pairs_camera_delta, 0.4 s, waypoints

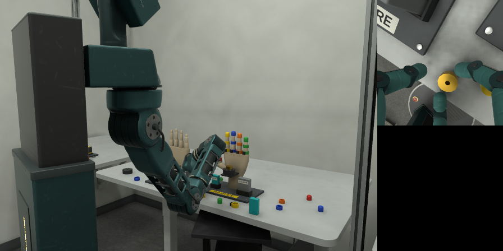R -1 266 1253, -20 93 30, 76 34 -55, 42, tips 0 -28 153, 26 15 153, -26 15 153. Base. Camera 459, 0 -99 -14

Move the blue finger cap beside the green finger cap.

position x=+32 y=-31 z=-18 rotation rx=-0.3 ry=+6.0 rz=+1.7 grip=-8 thumb thumb_x=+0 thumb_y=+3 thumb_z=+0 index index_x=-5 index_y=-2 index_z=-1 middle middle_x=+5 middle_y=-3 middle_z=-1
